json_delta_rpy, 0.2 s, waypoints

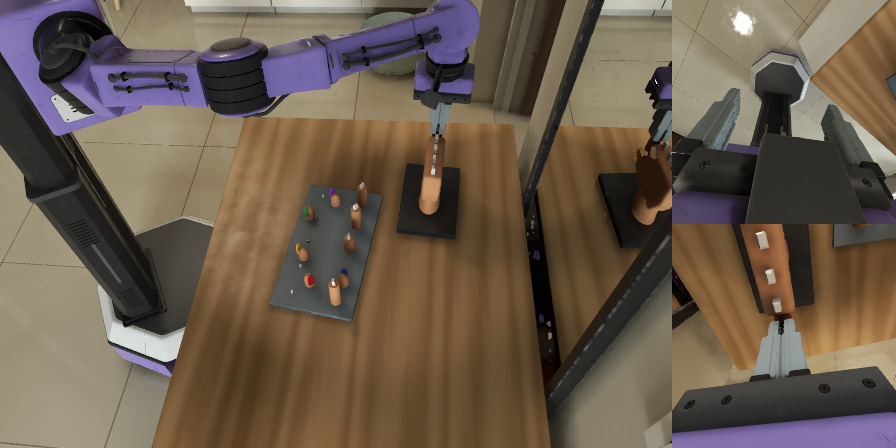R 610 -443 993, 0 0 -100, -82 57 0, 4. L 423 26 1209, 0 0 -100, 0 -100 0, 94. Base. Camera 179 -1066 1716, 19 56 -81, 91 -40 -6

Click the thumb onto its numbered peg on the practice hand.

{"right": {"position": {"x": 0.2, "y": -0.2, "z": -9.2}, "grip": 0.00}, "left": {"position": {"x": -0.1, "y": 0.1, "z": 0.1}}, "base": {"forward": 0.2, "left": 0.0, "turn_left": 0.0}}
